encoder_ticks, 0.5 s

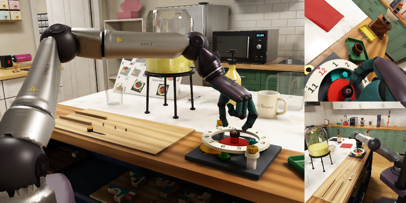R joints -70 54 -82 85 31 56 40, 592 136 95, 0 0 -100, 73 -69 0, 38, tips 15 20 125, 24 73 126, 6 73 126, -10 40 66, -21 39 60. Torso joints 613. Base. Camera 187 -543 359, 24 94 -25, 97 -26 -3
1246,2664,1110,3017,2403,2690,2501,38,15,20,125,24,73,126,6,73,126,-10,40,66,-21,39,60,613,0,0,2048

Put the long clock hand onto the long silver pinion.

1358,2805,1050,2795,2409,3054,2906,38,15,20,125,24,73,126,6,73,126,-10,40,66,-22,40,59,613,0,0,2048
